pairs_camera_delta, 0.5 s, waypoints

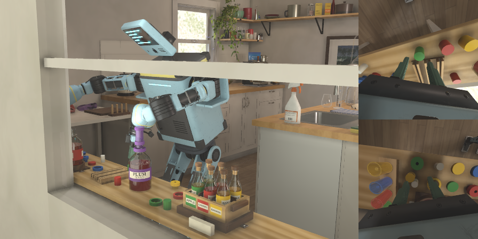R -758 92 2324, 8 94 34, 91 7 -42, 48. L -246 194 1896, -21 97 12, 25 17 -95, 48. Base. Camera 599, 0 -98 -18

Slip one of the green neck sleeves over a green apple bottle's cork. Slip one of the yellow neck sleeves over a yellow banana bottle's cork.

R: position x=-22 y=+21 z=+20 rotation rx=+0.8 ry=+0.3 rz=+0.3 | L: position x=+0 y=+0 z=+0 | base forward=+0 left=+0 turn_left=+0.0
